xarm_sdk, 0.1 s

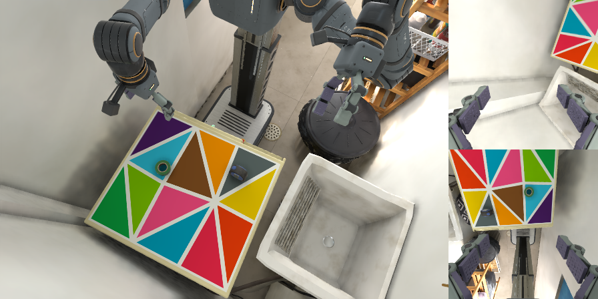R 608 9 475, 0 0 -100, 0 -100 0, 106. L 492 393 601, 84 6 -54, -50 -29 -82, 106. Camera 808 333 1090, -30 -16 -94, -51 86 1
right.set_servo_cartesian([608.4, 9.4, 475.1, -180.0, 0.2, 0.0])
right.set_gripper_position(850)
left.set_servo_cartesian([492.2, 393.2, 600.6, -123.4, -12.5, -77.7])
left.set_gripper_position(850)

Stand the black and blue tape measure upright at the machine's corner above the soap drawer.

right.set_servo_cartesian([608.7, 9.0, 475.0, -179.9, 0.2, 0.0])
left.set_servo_cartesian([547.0, 349.5, 517.9, -124.7, -17.3, -76.1])
